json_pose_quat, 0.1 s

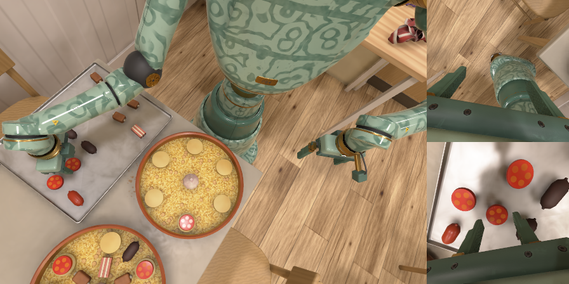R 404 -521 794, 0 1 -100, -98 -22 0, 53. L 301 217 890, 0 -1 -100, 0 -100 1, 110. Base. Camera 554 -181 1518, -36 10 -93, -12 98 15
{"right": {"position": [0.404, -0.521, 0.794], "rotation": [0.004, -0.782, 0.624, 0.002], "gripper": 0.053}, "left": {"position": [0.301, 0.217, 0.890], "rotation": [0.003, 1.000, 0.000, -0.002], "gripper": 0.110}, "base": [0.000, 0.000, 0.000]}

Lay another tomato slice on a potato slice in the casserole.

{"right": {"position": [0.404, -0.521, 0.786], "rotation": [0.004, -0.782, 0.623, 0.002]}}
